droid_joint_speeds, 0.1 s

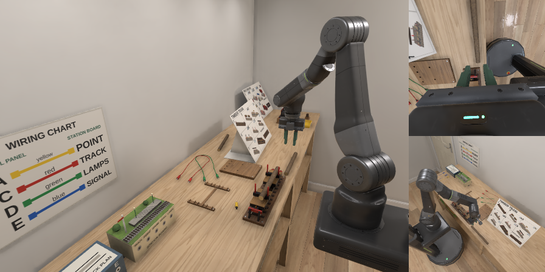R joints 37 27 100 0 53 53, 349 -301 166, 0 0 -100, -100 -1 0, 30. Torso joints 479. Base. Camera 149 806 651, 49 -79 -38, -86 -51 -6

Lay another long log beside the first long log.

[-0.01, -0.01, 0.01, -0.01, 0.00, 0.02, 0.73, 0.000, 0.000, -0.138, 0.00]
